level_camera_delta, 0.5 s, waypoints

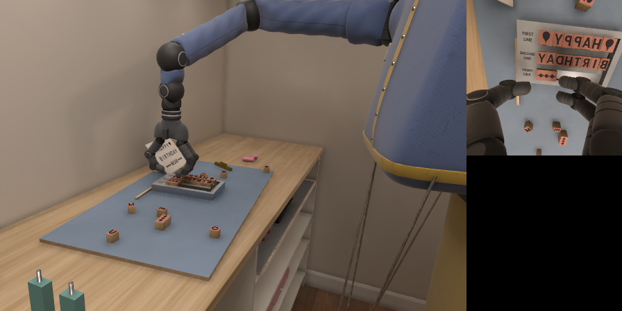R -182 379 1075, -1 100 0, 97 1 -25, 44, tips 0 -34 159, 15 33 161, -15 33 160. Base. Camera 455, 1 28 96, 100 -5 0

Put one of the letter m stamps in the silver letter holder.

R439476384501445500499t500500500i500500500m500500500 B500500500
